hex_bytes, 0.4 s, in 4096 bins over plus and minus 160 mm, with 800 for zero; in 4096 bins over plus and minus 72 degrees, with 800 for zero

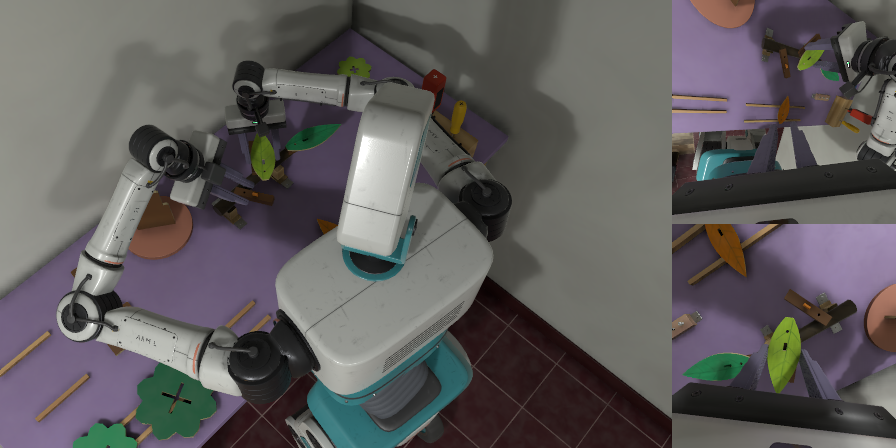R -154 1316 930, 3 100 -3, -99 2 -16, 58. L -163 1111 698, 46 86 23, 30 -39 87, 24. Base. Camera 1422, 1 87 49, 100 -2 0

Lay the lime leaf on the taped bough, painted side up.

6328F0887800800800948800800800800800800D05800800800
